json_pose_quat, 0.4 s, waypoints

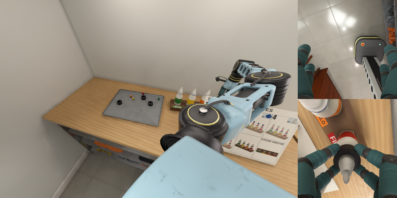R -22 -780 155, 0 0 -100, 2 -100 0, 20, tips 20 -18 129, 19 18 130, -19 17 130, -19 -18 130. L 454 343 264, 0 0 -100, 0 -100 0, 112, tips 19 66 131, 19 -66 131, -19 -66 131, -19 66 131. Base. Head -54 44. Camera 99 -66 625, 42 -58 -70, -81 -58 0
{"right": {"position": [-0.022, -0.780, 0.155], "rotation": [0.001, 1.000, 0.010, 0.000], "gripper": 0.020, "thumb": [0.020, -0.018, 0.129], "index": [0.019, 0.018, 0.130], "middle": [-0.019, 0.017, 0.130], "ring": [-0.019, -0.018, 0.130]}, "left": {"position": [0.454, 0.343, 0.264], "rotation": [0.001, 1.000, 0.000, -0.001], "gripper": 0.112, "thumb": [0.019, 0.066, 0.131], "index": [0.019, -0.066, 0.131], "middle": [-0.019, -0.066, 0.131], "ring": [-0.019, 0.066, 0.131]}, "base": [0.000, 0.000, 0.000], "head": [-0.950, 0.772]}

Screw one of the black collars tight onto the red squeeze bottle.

{"right": {"position": [-0.022, -0.780, 0.152], "rotation": [0.001, 0.875, -0.484, 0.001], "gripper": 0.006, "thumb": [0.019, 0.000, 0.122], "index": [0.019, -0.012, 0.115], "middle": [-0.019, -0.010, 0.116], "ring": [-0.019, 0.009, 0.116]}, "left": {"position": [0.454, 0.342, 0.265]}, "head": [-0.948, 0.772]}
